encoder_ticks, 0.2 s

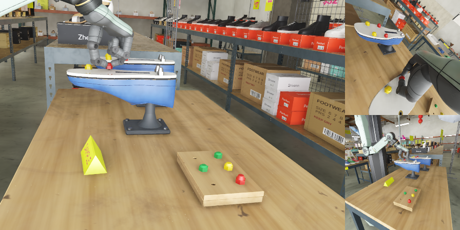R joints -72 -6 123 15 -83 -22, 146 421 162, 0 0 -100, -11 99 0, 3, tips 23 39 129, 24 69 130, 8 54 76, -14 52 68. Torso joints 721. Base. Camera 932 64 297, -77 56 -29, 57 82 6
1233,1982,3451,2215,1100,1803,3,23,39,129,24,69,130,8,54,76,-14,52,68,721,0,0,2048

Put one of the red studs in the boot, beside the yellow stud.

1183,1958,3472,2099,1132,1973,0,23,48,125,26,59,125,8,53,76,-14,52,68,721,0,0,2048
